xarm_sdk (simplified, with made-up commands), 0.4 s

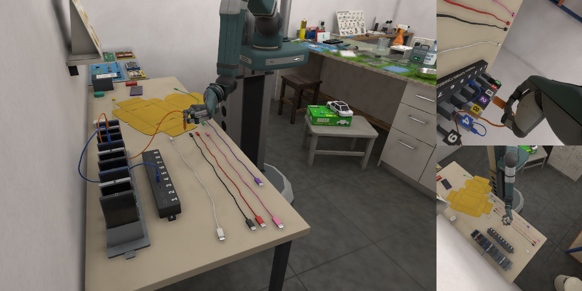R 394 -516 191, -3 -98 -18, 100 -3 0, 0, tips 17 40 107, 19 53 109, 7 45 63. Base. Camera 1143 -736 556, -78 36 -51, 42 91 0
arm.set_servo_cartesian([394.5, -516.2, 191.4, 179.3, 79.7, 87.8])
arm.set_gripper_position(0)
arm.move_thumb(17.5, 39.6, 107.4)
arm.move_index(18.9, 53.2, 109.4)
arm.move_middle(6.7, 44.8, 62.8)
base.move(0.0, 0.0, 0.0)

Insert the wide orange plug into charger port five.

arm.set_servo_cartesian([394.9, -516.2, 191.3, 179.4, 79.7, 87.9])
arm.move_thumb(22.6, 67.9, 83.1)
arm.move_index(25.8, 25.1, 82.4)
arm.move_middle(6.7, 44.8, 63.6)
base.move(-106.7, -0.9, 1.2)
